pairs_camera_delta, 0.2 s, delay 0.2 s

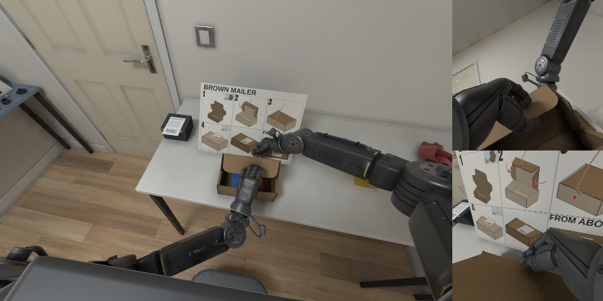R 110 10 725, -70 56 45, 14 -51 85, 0, tips 11 47 100, 17 35 103, 3 43 106, -10 43 102, -23 44 91. L 109 82 612, 43 -42 80, -6 87 49, 30, tips 13 -18 104, 18 -61 104, 4 -59 104, -10 -65 102, -24 -58 91. Base. Head 8 52. Camera 683, 0 -61 -79

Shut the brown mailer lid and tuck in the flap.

R: position x=-4 y=+1 z=-48 rotation rx=-0.1 ry=+0.1 rz=+0.0 thumb thumb_x=+2 thumb_y=+2 thumb_z=+0 index index_x=-1 index_y=-2 index_z=-1 middle middle_x=+1 middle_y=-6 middle_z=-3 ring ring_x=+0 ring_y=+0 ring_z=-1 little little_x=+0 little_y=-1 little_z=+0 | L: position x=+0 y=+2 z=-1 rotation rx=-7.0 ry=-0.3 rz=+0.8 grip=-3 thumb thumb_x=-1 thumb_y=-1 thumb_z=+1 index index_x=+0 index_y=+2 index_z=+1 middle middle_x=+0 middle_y=+0 middle_z=+0 ring ring_x=+0 ring_y=+9 ring_z=-3 little little_x=+1 little_y=-2 little_z=+0 | base forward=+0 left=+0 turn_left=+0.0
